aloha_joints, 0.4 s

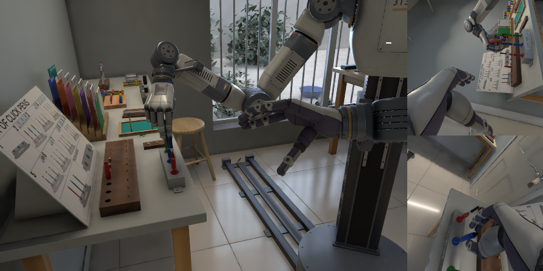R joints 17 29 58 92 39 -111 -62, 387 -603 130, 0 -2 -100, 95 31 0, 24, tips 15 27 124, 24 66 125, 7 66 125, -10 40 66, -21 39 59. L joints 53 -6 -61 63 108 -32 -110, 564 -298 208, 48 -71 -52, 51 71 -49, 96, tips 15 12 123, 21 -106 124, 4 -106 125, -13 -107 122, -28 -104 102. Torso joints 717. Base. Camera 1085 -207 453, -85 -35 -39, -36 93 -4
[0.932, -0.108, -1.071, 1.098, 1.884, -0.566, -1.924, 1.00, 0.015, 0.012, 0.123, 0.021, -0.106, 0.124, 0.004, -0.106, 0.125, -0.013, -0.107, 0.122, -0.028, -0.104, 0.102, 0.289, 0.500, 1.013, 1.600, 0.684, -1.936, -1.074, 0.25, 0.015, 0.027, 0.124, 0.024, 0.066, 0.125, 0.007, 0.066, 0.125, -0.010, 0.040, 0.066, -0.021, 0.039, 0.059, 0.717, 0.000, 0.000, 0.000]

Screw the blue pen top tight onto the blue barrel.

[0.931, -0.108, -1.070, 1.098, 1.884, -0.566, -1.925, 1.00, 0.015, 0.012, 0.123, 0.021, -0.106, 0.124, 0.004, -0.106, 0.125, -0.013, -0.107, 0.122, -0.028, -0.104, 0.102, 0.150, 0.816, 0.725, 1.299, 1.195, -1.939, -1.389, 0.24, 0.015, 0.027, 0.124, 0.024, 0.066, 0.125, 0.007, 0.066, 0.125, -0.010, 0.040, 0.065, -0.021, 0.039, 0.059, 0.717, 0.000, 0.000, 0.000]
